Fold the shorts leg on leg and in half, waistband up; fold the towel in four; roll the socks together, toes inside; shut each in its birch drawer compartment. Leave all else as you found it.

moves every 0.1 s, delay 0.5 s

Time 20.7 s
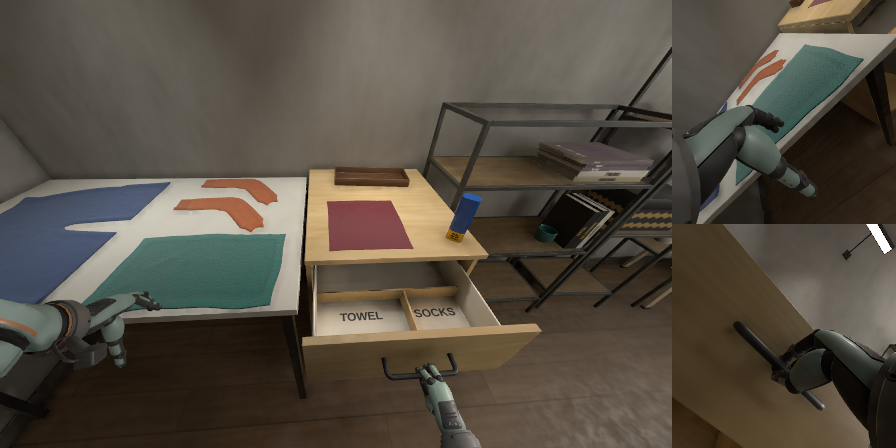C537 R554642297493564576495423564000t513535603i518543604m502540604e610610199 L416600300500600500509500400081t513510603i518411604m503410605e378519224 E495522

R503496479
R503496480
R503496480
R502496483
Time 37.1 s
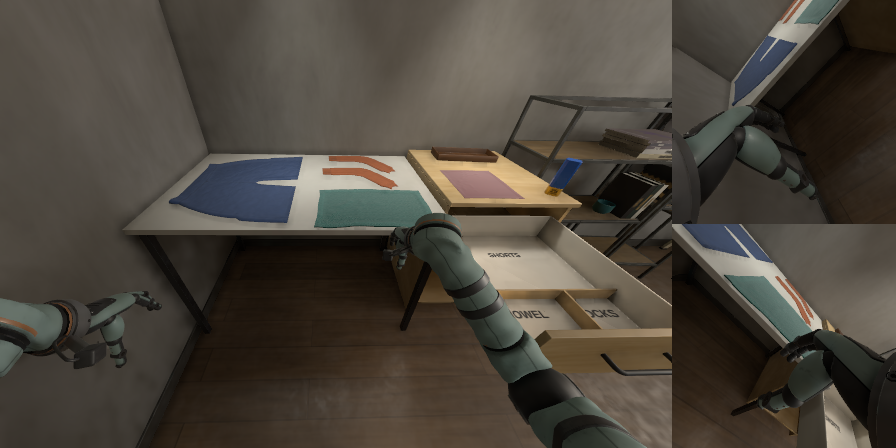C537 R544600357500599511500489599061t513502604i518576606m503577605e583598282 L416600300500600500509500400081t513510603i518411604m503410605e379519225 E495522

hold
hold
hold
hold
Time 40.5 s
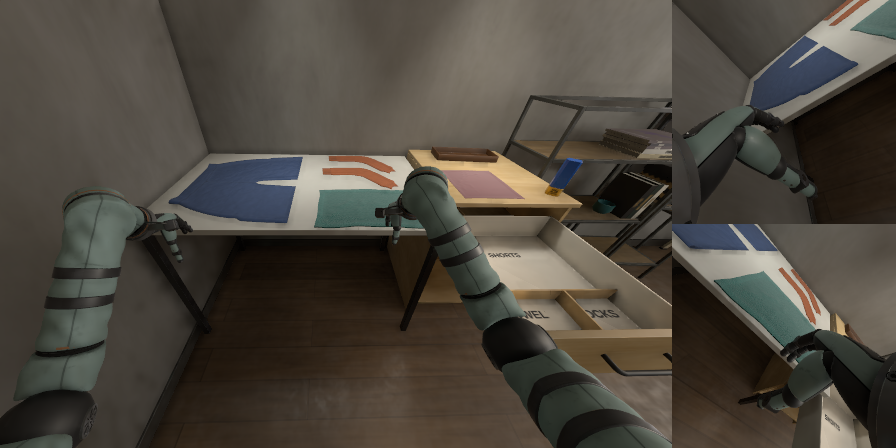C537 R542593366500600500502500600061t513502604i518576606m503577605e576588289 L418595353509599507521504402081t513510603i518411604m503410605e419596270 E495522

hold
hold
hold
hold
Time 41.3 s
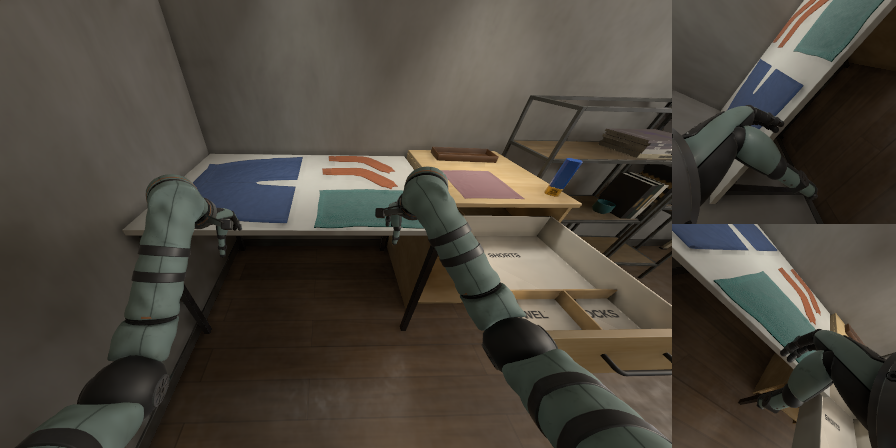C537 R542593366500600500502500600061t513502604i518576606m503577605e576588289 L437595357500600500499500400081t513510603i518411604m503410605e431594275 E495522

L501498498500501500500
hold
hold
L500498499
B504500501
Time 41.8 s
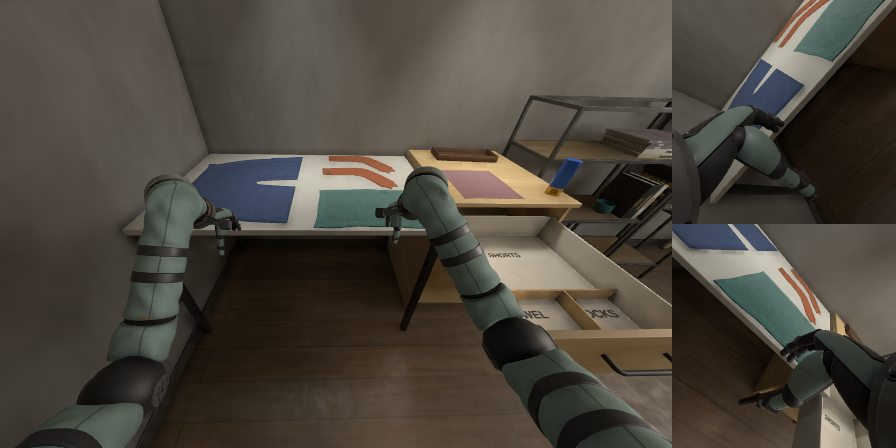C537 R542593366500600500502500600061t513502604i518576606m503577605e576588290 L437595357500600500499500400081t513510603i518411604m503410605e431595275 E495522

B509501502
B514501502
L499500501 B518502503
B523502505
B528503506
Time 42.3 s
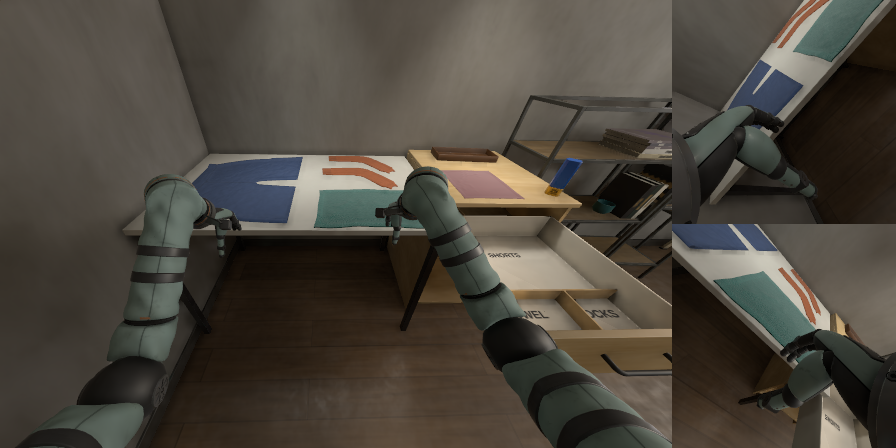C537 R542593366500600500502500600061t513502604i518576606m503577605e576588290 L437595357500600500498500400081t513510603i518411604m503410605e431594276 E495522

B532503506
B536503507
B540504508
B544505508
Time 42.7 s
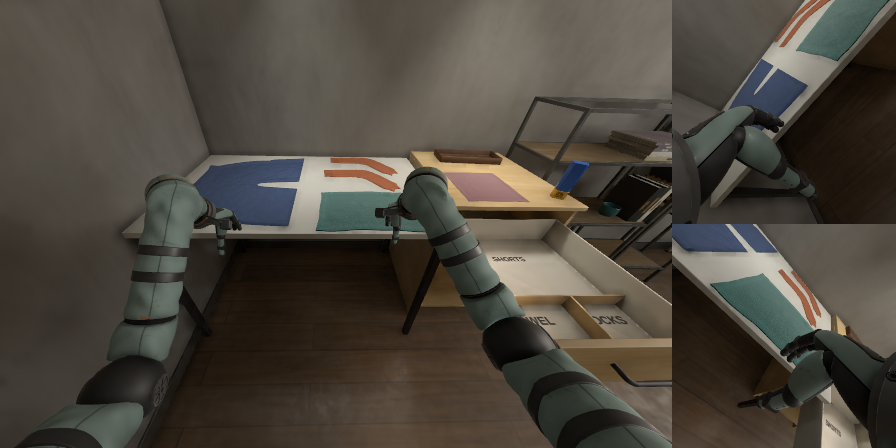C537 R542593366500600500502500600061t513502604i518576606m503577605e575588292 L437595357500600500498500400081t513510603i518411604m503410605e430594277 E495522

B548505509
B551505510
B553505510
B556505510
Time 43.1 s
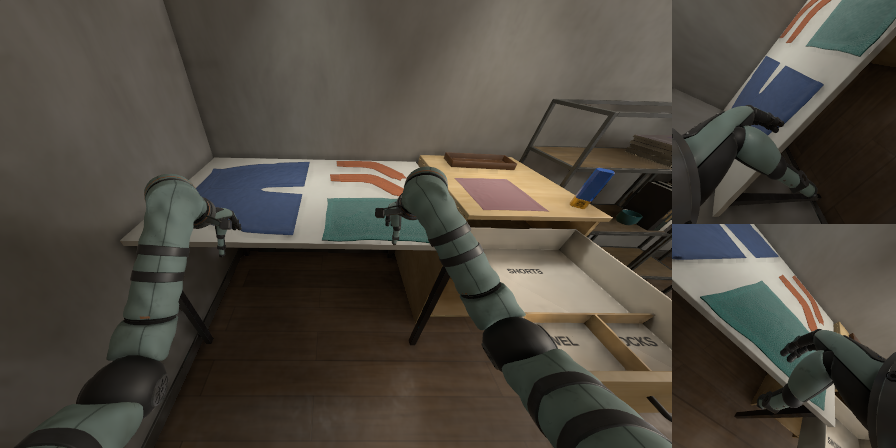C537 R542593366500600500502500600061t513502604i518576606m503577605e575588293 L437595357500600500498500400081t513510603i518411604m503410605e430594278 E495522

B558506511
B560506512
B562506512
B563506512
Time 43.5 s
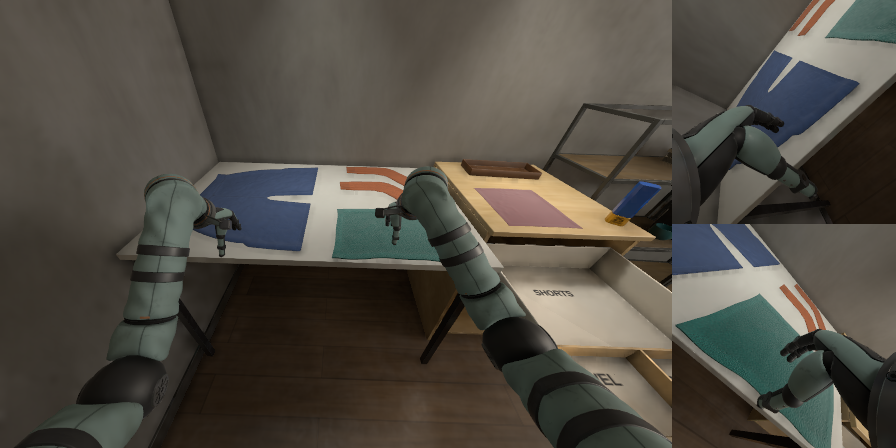C537 R542593366500600500502500600061t513502604i518576606m503577605e575588293 L437595357500600500498500400081t513510603i518411604m503410605e430594278 E495522

B563506512
B563506512
B563507512
B563507512
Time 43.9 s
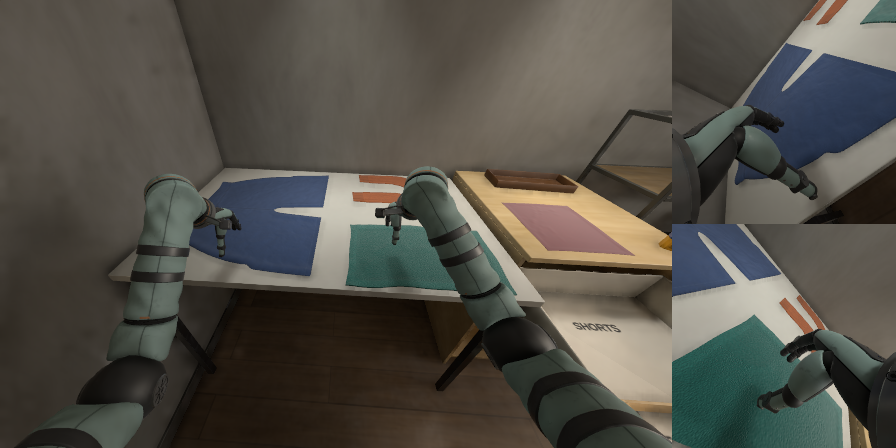C537 R542593366500600500502500600061t513502604i518576606m503577605e575588294 L437595357500600500498500400081t513510603i518411604m503410605e430594279 E495522

B562506512
B561506512
B559506511
B557506511
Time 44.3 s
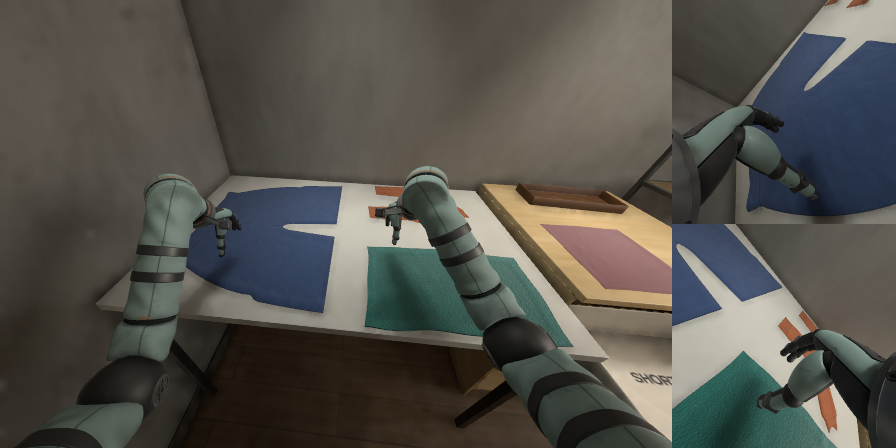C537 R542593366500600500502500600061t513502604i518576606m503577605e575588293 L437595357500600500498500400081t513510603i518411604m503410605e430594278 E495522

B554505511
B552505510
B549505509
B545504508
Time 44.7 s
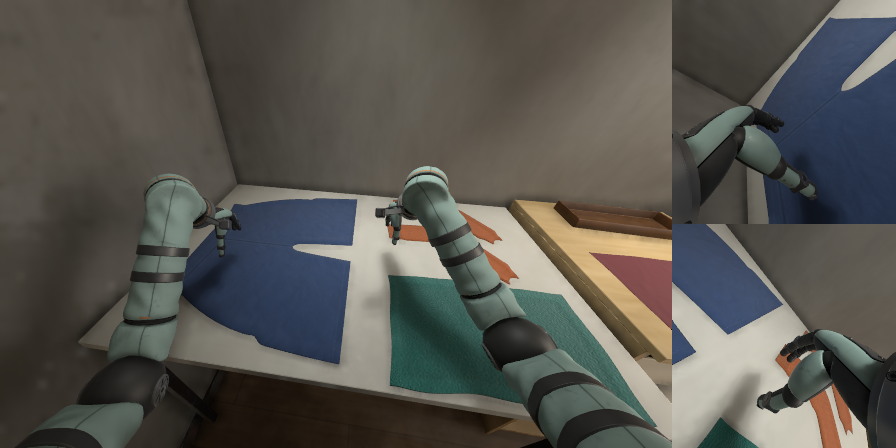C537 R542593366500600500502500600061t513502604i518576606m503577605e575588293 L437595357500600500498500400081t513510603i518411604m503410605e430594278 E495522

B541504508
B538504508
B534503507
B529503505
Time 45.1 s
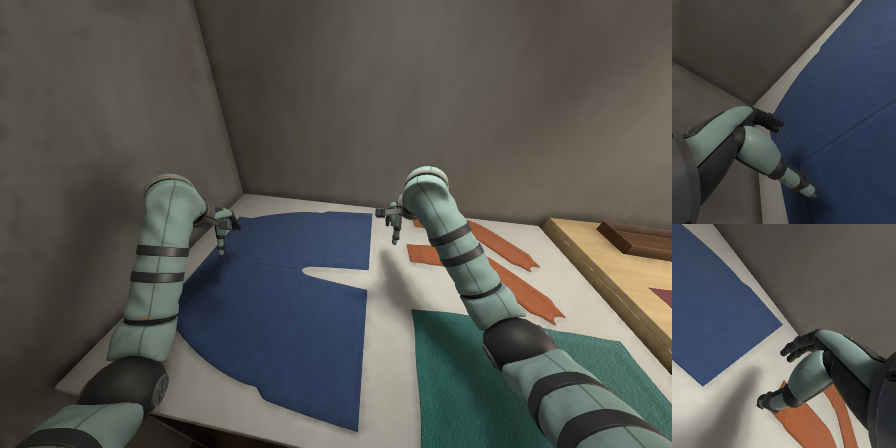C537 R542593366500600500502500600061t513502604i518576606m503577605e575588292 L437595357500600500498500400081t513510603i518411604m503410605e430594277 E495522

B525502504
B520502504
B515501503
B510501502
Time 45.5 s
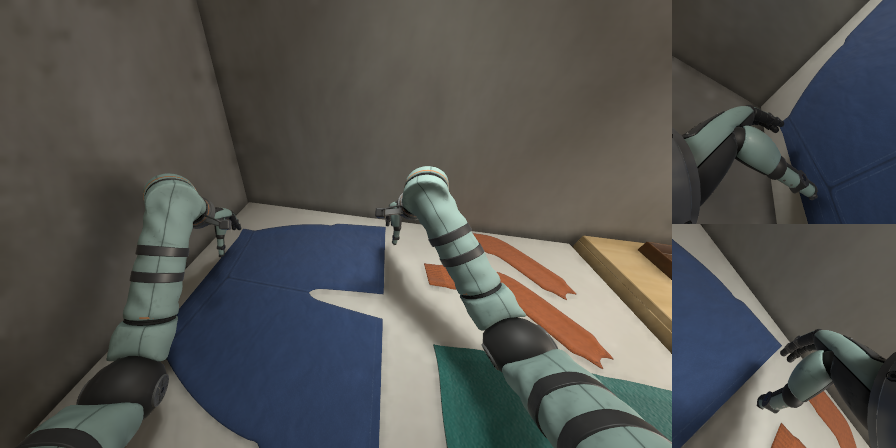C537 R542593366500600500502500600061t513502604i518576606m503577605e576588291 L437595357500600500498500400081t513510603i518411604m503410605e431594276 E495522

B505501501
hold
hold
hold
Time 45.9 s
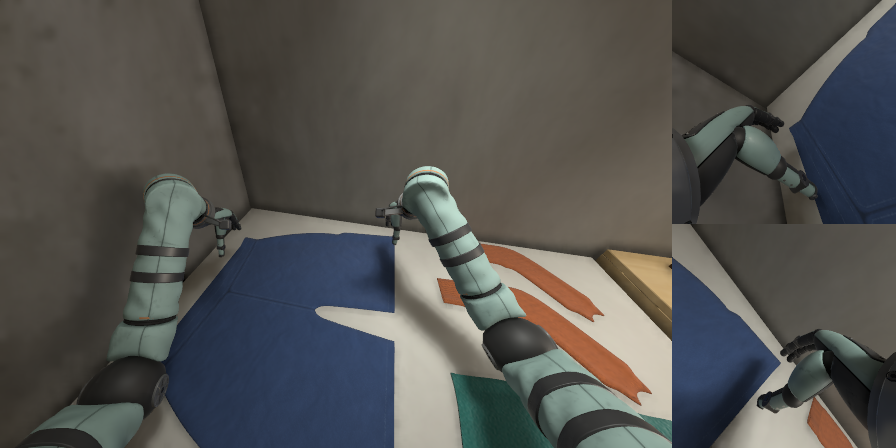C538 R542593365500600500502500600061t513502604i518576606m503577605e576588289 L437595357500600500498500400081t513510603i518411604m503410605e431594275 E495522

hold
hold
E502509
E507532
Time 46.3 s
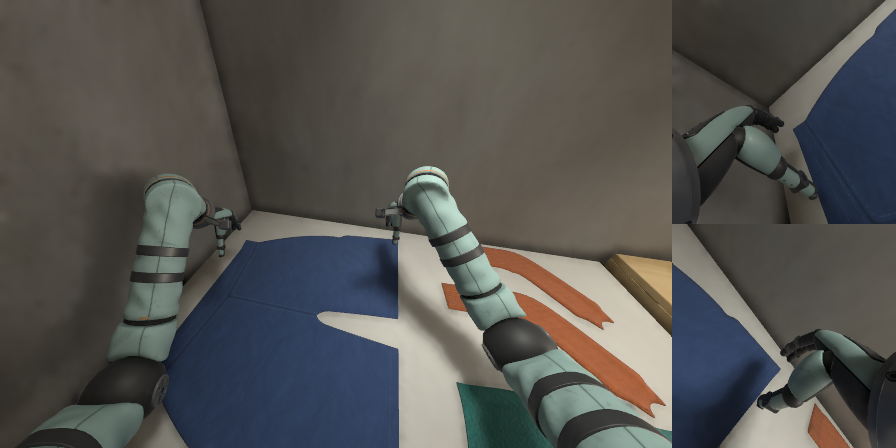C537 R542593366500600500502500600061t513502604i518576606m503577605e576588289 L437595357500600500498500400081t513510603i518411604m503410605e431594275 E495522

E514559
E518574
E517568
hold
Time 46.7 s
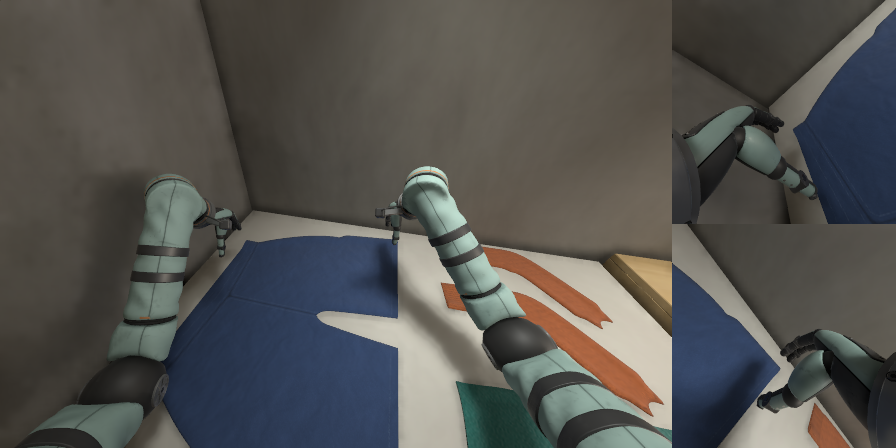C537 R542593366500600500502500600061t513502604i518576606m503577605e576588289 L437595357500600500498500400081t513510603i518411604m503410605e431594275 E495522

hold
hold
hold
hold
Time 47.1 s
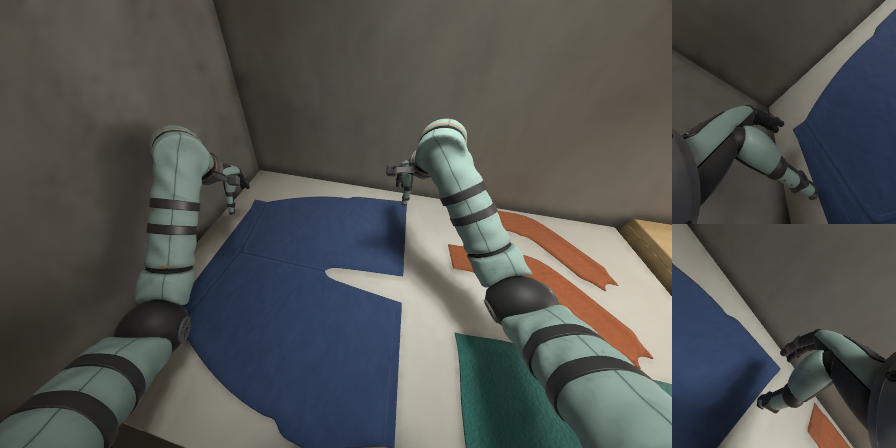C551 R550588366500600500507500600061t513502604i518576606m503577605e579583288 L444590364500600500493500400081t513510603i518411604m503410605e434590282 E498536

hold
hold
R502501503500501500500t500503500i500497500m500497500 L500500504500501500500t500497501i500503501m500504500
R503504507500502500500t500505500i500499500m500498500 L500503509500502500500t500491501i500509501m500509500
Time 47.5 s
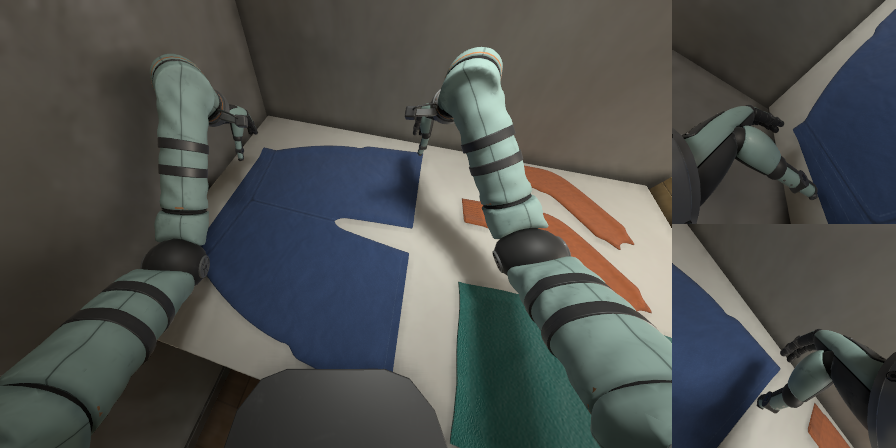C557 R553586367500600500510500599061t513502604i518576606m503577605e581581288 L448588367500600500490500400081t513510603i518411604m503410605e435588286 E500542

R503506508500502500500t501514500i499493500m500495500 L499505510500502500500t500488501i500511501m500512500
R503507508500503500500t500501500i500501500m500499500 L499505510500502500500t500488500i500512500m500512500
R504507507500503500500i500499500m500499500 L499505510501503500500t500497500i500501500m500501500
R504507507501503500500 L499506510501503500500t500486500i500508500m500505500
R503508508501503500500 L500507509500503500500t500497500i500503500
R503509508500503500500 L500508509500503500500t500489500i500507500
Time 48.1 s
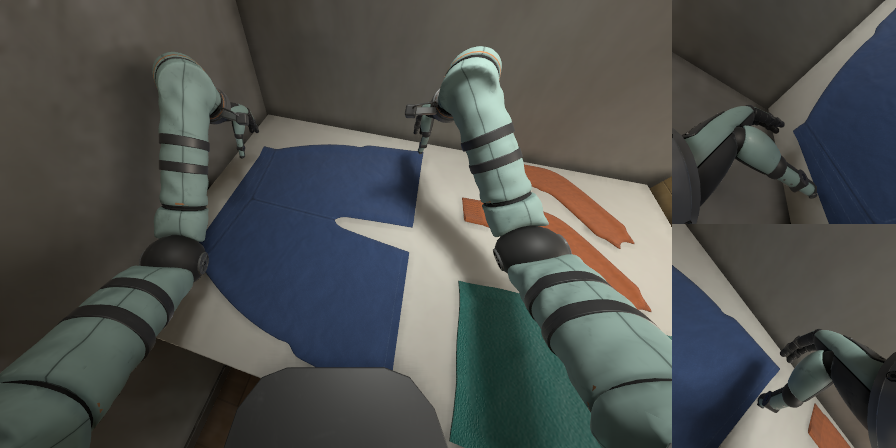C557 R554588369500600500512500599057t513505604i518575606m503575605e581581289 L448590370500600500488500401076t513505605i518417606m503416605e434586287 E500542

R503510507500503500500 L500508509501503500500t500503500i500500499m500501500
R502510506500503500500 L500509508501503500500i500499500m500501500
R502511506501503499500 L500509507500503500500
R502511505501503500500 L501509506500503500500
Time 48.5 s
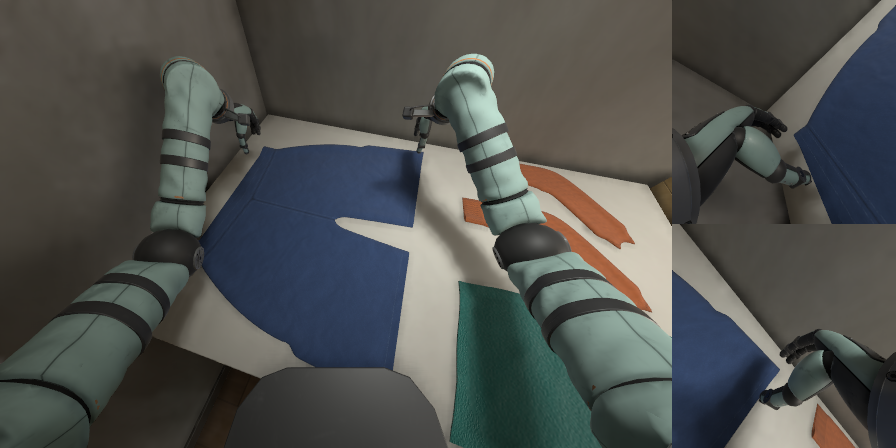C557 R556592373500600500517500599054t513506604i518573606m503573605e580580289 L448593375500600500484500401057t513494605i518425606m503423605e434583289 E500542

R502511504500503500500 L501510505501503500500
R502511503500502500500 L501510504501503500500
R501510502500502500500 L501510503
R501510502500502500500 L501509502500502500500
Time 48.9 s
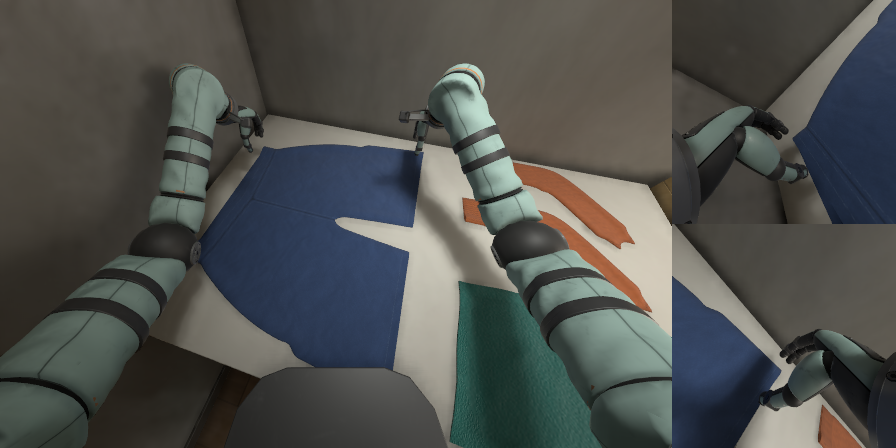C557 R557597377500600500521500598055t512506604i518573606m503573605e579579289 L448598379500600500479500402054t513493605i518427605m504426605e433581290 E500542

R501510502 L501510501
R501510501501501500500 L501510500500501499500
R500510500501502500500 L501510500
R500509500 L500509500500501500500
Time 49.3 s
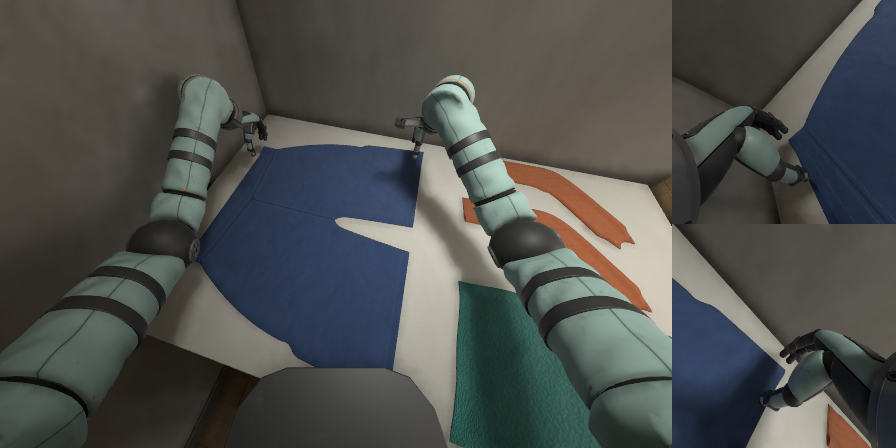C557 R558603379500600500525500597055t512506604i518573606m503573605e578580290 L448603382499600500475500403055t513494605i518427606m504427605e433580290 E500542

R500505500 L500504499
hold
hold
hold
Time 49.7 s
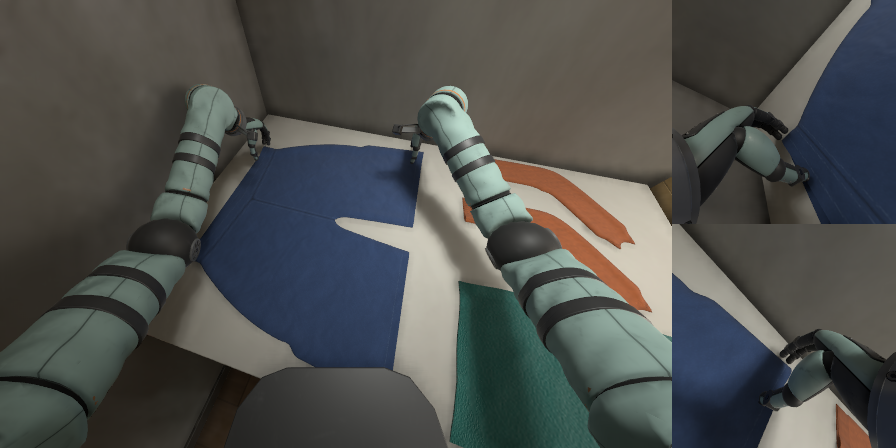C557 R558608381500600500527500596055t512506604i518573606m503573605e577581289 L448608383500600500473500404055t513494605i518427606m504427605e434580290 E500542

hold
hold
R500497498
hold
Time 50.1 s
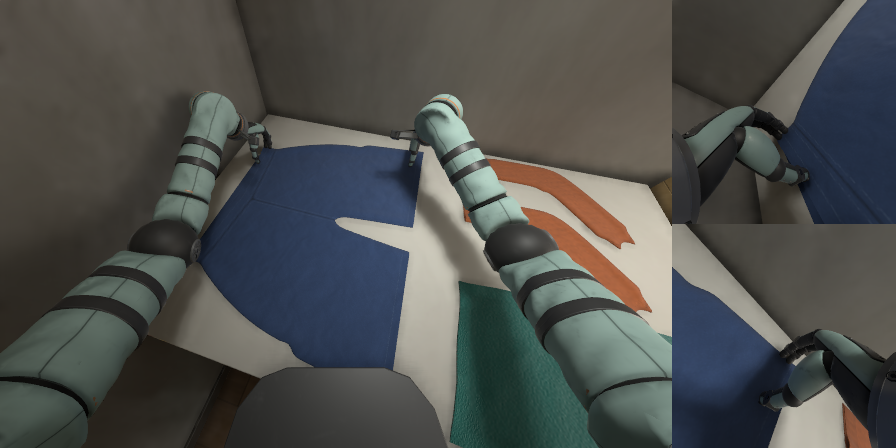C557 R558611381500600500528500596055t512506604i518573606m503573605e577581289 L448611384500600500472500404055t513494605i518427606m504427605e434580290 E500542

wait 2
L500499498
R499500499 L500500498
R499501499 L500501498
R500501498 L500502498
R500501498 L500501498
R500500498
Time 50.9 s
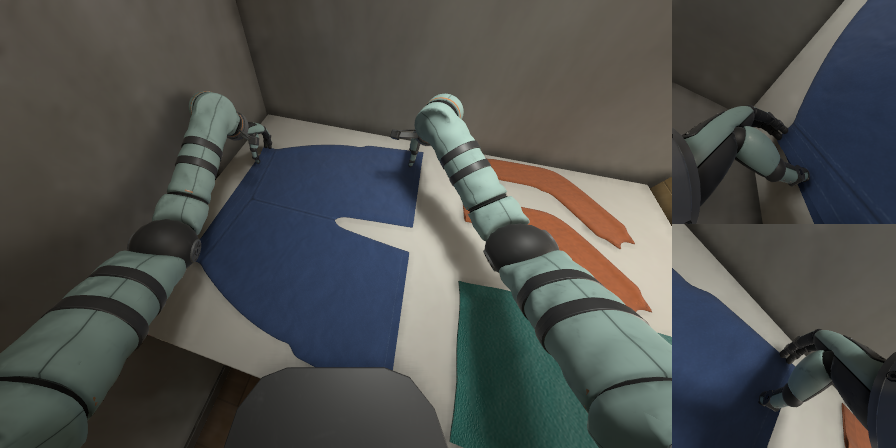C557 R558610381500600500528500596055t512506604i518573606m503573605e577581289 L448611384500600500472500404055t513494605i518427606m504427605e434580290 E500542

L500499499
R500499499 L500500499t500496500i500503500m500502500
R500500499 L500501498t500492500i500505500m500503500
Lt500490500i500506500m500504500
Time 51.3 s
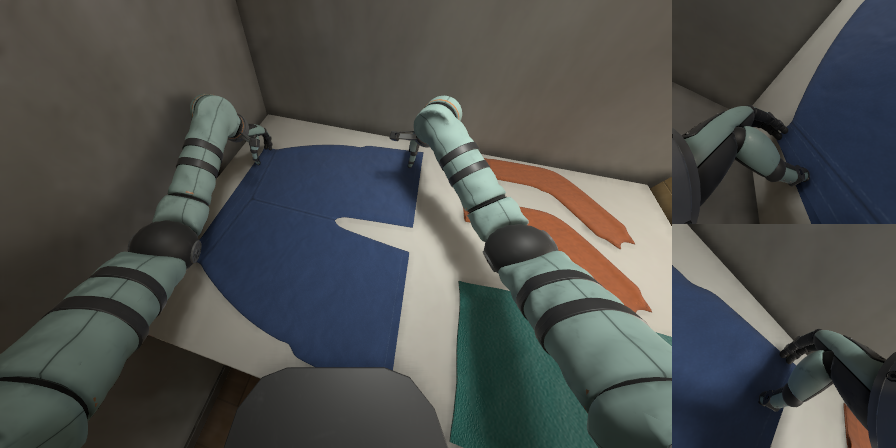C557 R558612381500600501528500596055t512506604i518573606m503573605e577582289 L448612384500600500472500404055t513494605i518427606m504427605e434581290 E500542

R500500498 L500500498t500493500m500504500
Li500504500m500504500
R500500499 L500501498m500504500
R500500499 Lt500499500
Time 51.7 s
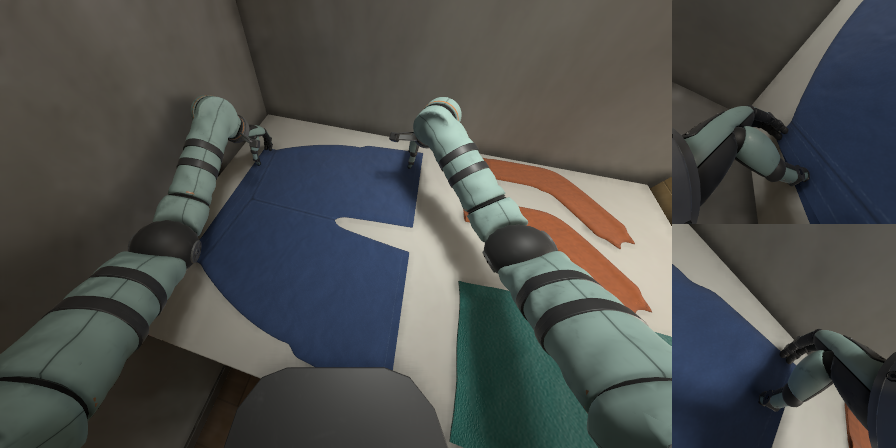C557 R558612381500600500528500596055t512506604i518573606m503573605e577582289 L448613384500600500472500404051t513492605i518429606m504428605e434581290 E500542

R500500499 L500501499
Li500502500m500502500
hold
L500501498i500501500
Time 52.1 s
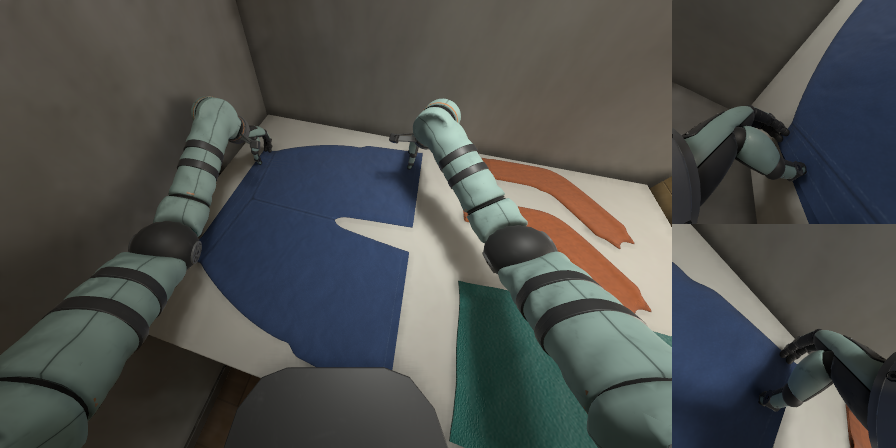C557 R558613381500600500528500596055t513506604i518573606m503573605e577582289 L448613384500600500472500404042t513488605i518433606m504432605e434581290 E500542

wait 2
R500500499t500505500i500496499m500495500 Lt501492498i500505499m500503499
Ri500496500 Lt501481496i500512498m500507499
Ri500496500 L500502499t502470492i499519496m500511498
R500501499t500505500i500495500m500495500 Lt502471491i499519495m500511498
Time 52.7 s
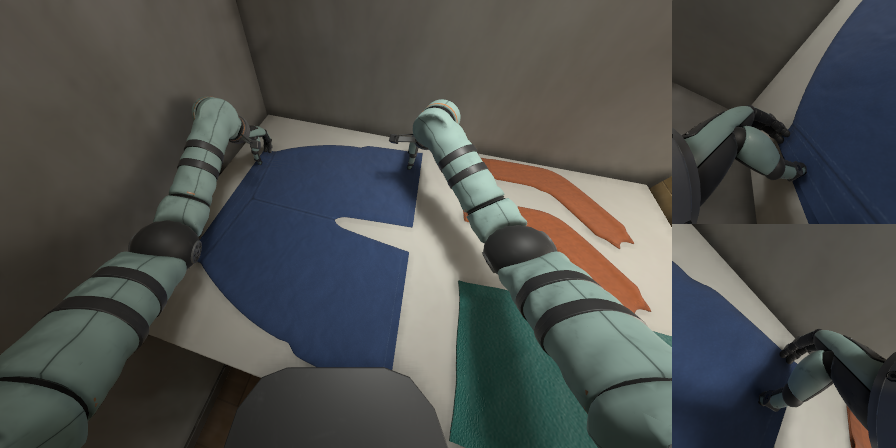C557 R558613381500600501528499596055t513506604i518573606m503573605e577582289 L448613384500600500472500404041t513488605i518434606m504435605e434581290 E500542

Rt500505500i500495500m500495500 Lt502478492i499516495m500510498
Ri500495500 L500500498t502486494i500513496m500508498
Rt500505500i500495500m500496500 L500501498t502487494i500513496m500507499
Rt500505500i500495500m500496500 Lt502486493i500514495m500507498
Ri500495500m500496500 Lt501484493i500515495m500508498
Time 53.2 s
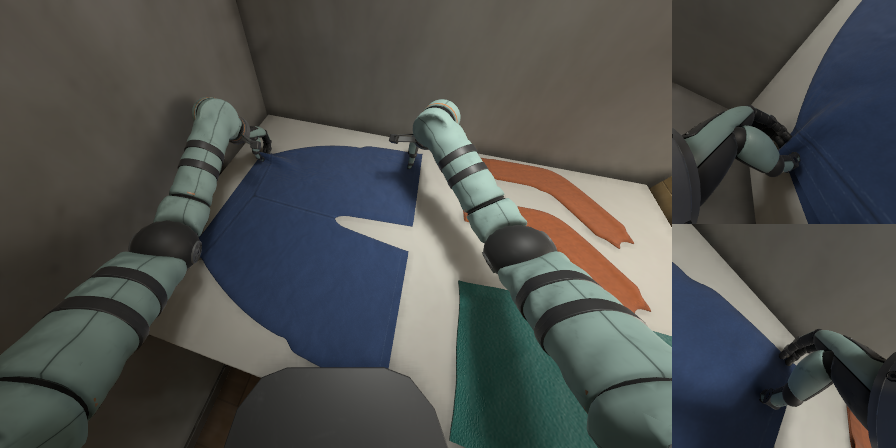C557 R558613381500600501528499596048t513508604i518569605m503568605e577582289 L448614384500600500472500404006t514465600i517449603m504445603e434581290 E500542

R500500499t500505500i500495500m500496500 Li499516494
Ri500495500m500496500 Lt501483492m500508498
R500501499t499505500i500495500m500496500 Lt501482491i499517493m501509497
Rt499505500i500495500m500496501
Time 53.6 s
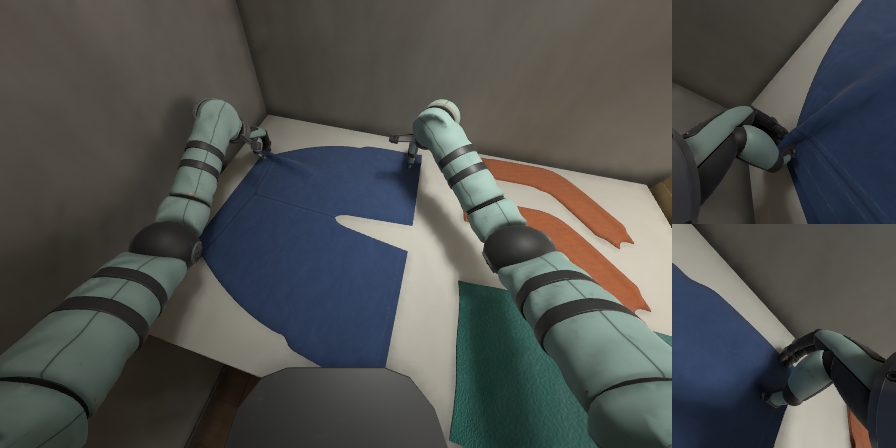C557 R558613381500600501528500596040t513511604i518563605m504563605e577582289 L449614384500600500472500404002t515464600i517449603m504449603e434581290 E500542

Rt499505500i500494500m500496501 Lt502481491
Rt499506500i500494500m500496500 Li498517493
Rt500506500i500494500m500495500
Rt500506500i500494500m500495500 Lt500480490m499509496
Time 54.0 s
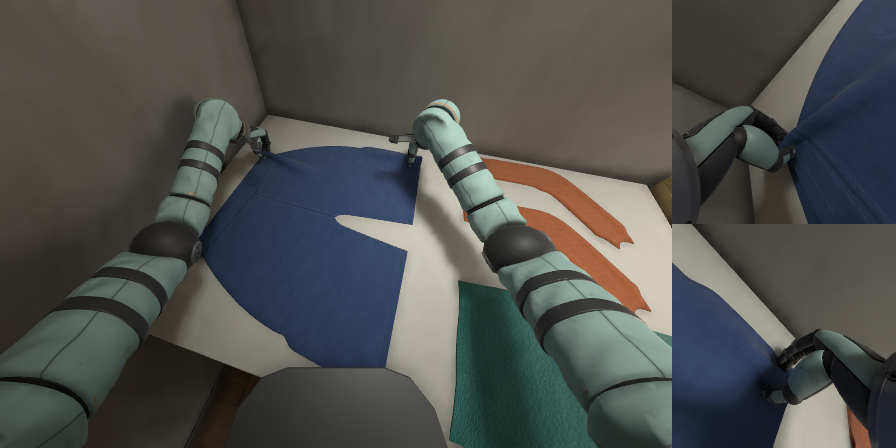C557 R558613381500600500528500596033t513513605i518558605m504559605e577582289 L449613384500600500472500404001t514464601i516450604m503451604e434581290 E500542

Rt500507500i500494500m500495500
Rt500507500i500493500m500495500 Lt500479490
Rt499508500i500493500m500495500 Lm501509496
Rt499508499i500493499m500495500
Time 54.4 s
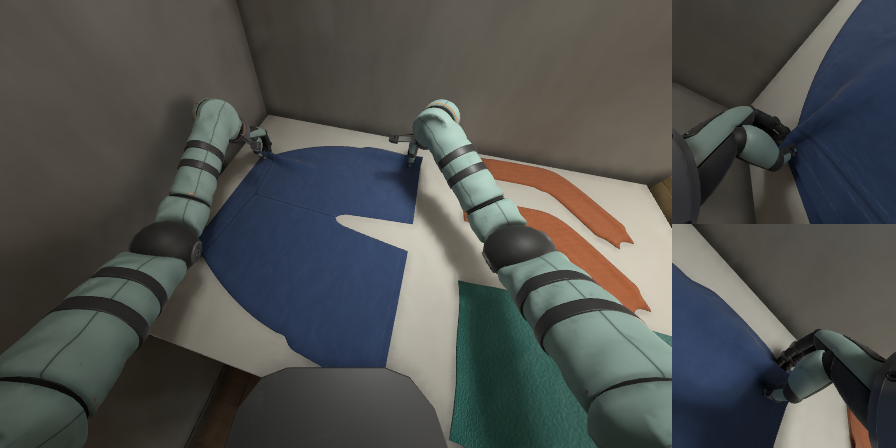C557 R558613382500600501528500596024t513516605i518552606m504554605e577582289 L448613384500600500472500404001t516465601i522451604m505451604e434581291 E500542

Rt499509499i500492498m500495500 Li494517492
Rt499506499m500495500 Lm500510496
R501501500t500504499m500495500 Lt499479489
Rm500495500
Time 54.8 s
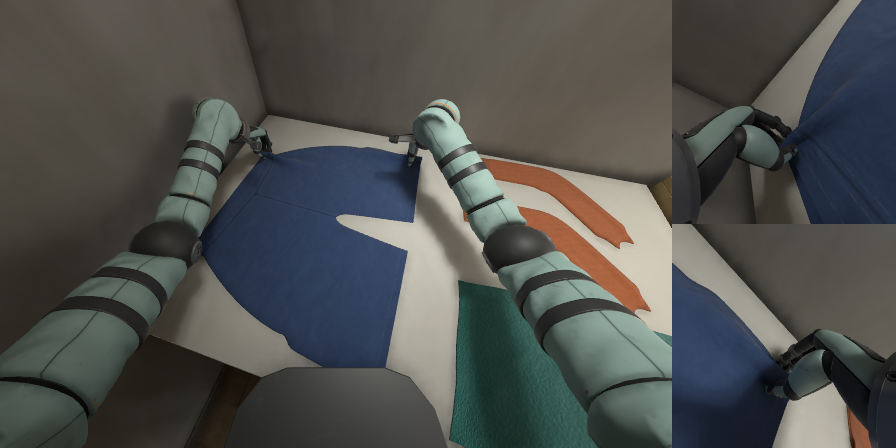C557 R558613382500600500528500596014t513520605i518546606m504548605e577582290 L448613384500600500472500404001t517465602i522451605m503452604e434581291 E500542

Rt500510498i499495498m500499499 Lt499478489
Rt501522493i498488494m500496497 Li494518492
Rt503532487i496482490m501493495
R500502499t503534484i496480488m501491494
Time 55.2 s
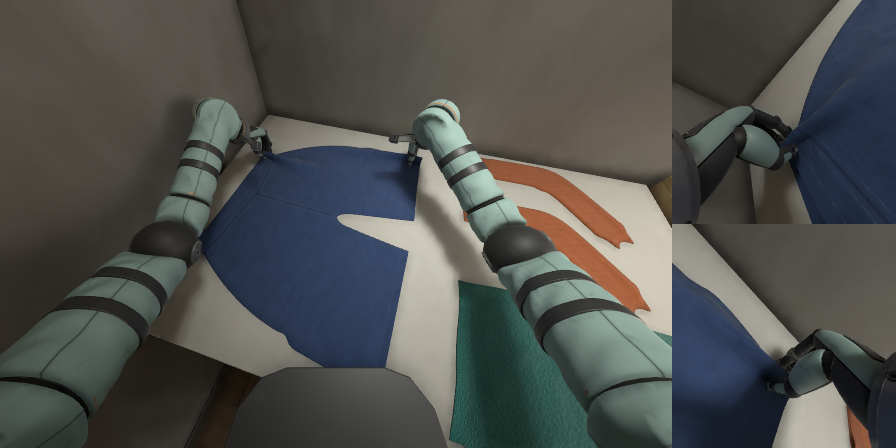C557 R558613382500600500528500596005t513523605i518540605m504542605e577582290 L448613384500600500472500404000t517465602i523451605m504452605e434581291 E500542

L499502499
Li500520491
L499503499500500500500
R501502499m502491495
